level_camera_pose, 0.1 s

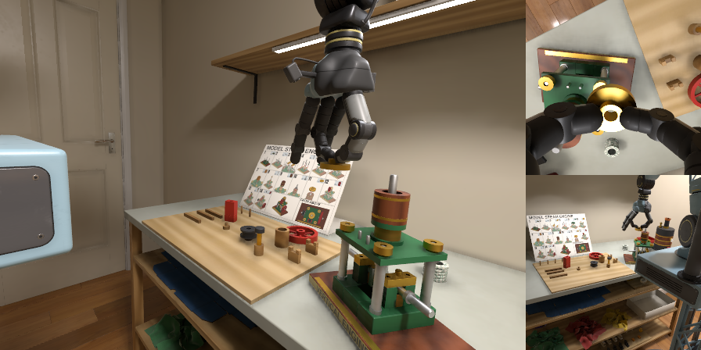R 127 34 448, 1 100 0, -29 0 96, 14, tips 0 -22 158, 30 99 175, 0 16 160, -30 95 176. Camera 1096, 1 15 99, 100 -5 0
R532508362501600500471500596014t500500500i500500500m500500500r500500500

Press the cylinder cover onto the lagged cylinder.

R544502355501600500471500596000t500519488m500470479
